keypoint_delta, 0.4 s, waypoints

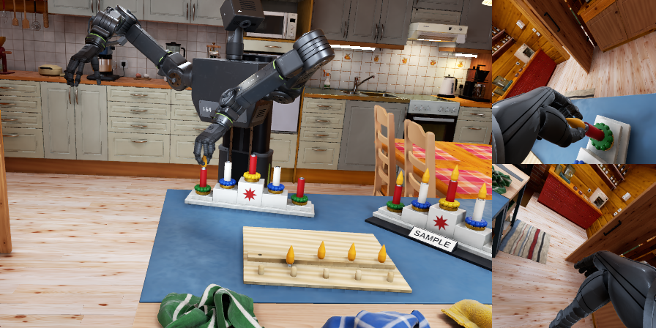R -481 144 1354, 0 100 0, -42 0 -91, 81, tips 13 -10 103, 18 89 104, 3 90 105, -11 90 102, -24 88 86. L -105 349 1277, -1 100 -2, 68 2 74, 10, tips 12 -28 104, 20 -50 105, 5 -50 105, -9 -35 47, -18 -35 43. Base. Camera 480, 2 26 96, 100 -7 0

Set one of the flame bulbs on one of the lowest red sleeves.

R500500500499500501499500501 L504503500499499484500500524t502488497i499506498m500506498r500500500l500500500 B500500500
